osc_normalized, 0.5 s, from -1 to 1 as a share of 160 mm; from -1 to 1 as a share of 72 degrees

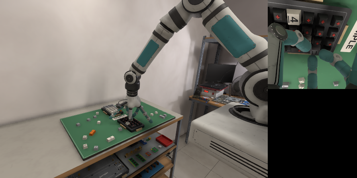R 546 153 36, 9 -8 -99, 73 -68 12, 21, tips 0 -17 129, 113 -36 129, 12 16 133, -11 16 133, -113 -37 129. Base. Camera -27 583 415, 76 -58 -27, -60 -80 4

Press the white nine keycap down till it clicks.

[0.048, 0.098, 0.104, 0.004, 0.005, -0.055, 0.69, 0.000, -0.005, 0.002, 0.000, 0.000, 0.000, 0.000, 0.000, 0.000, 0.000, 0.000, 0.000, 0.000, 0.000, 0.000, 0.000, 0.000, 0.000]
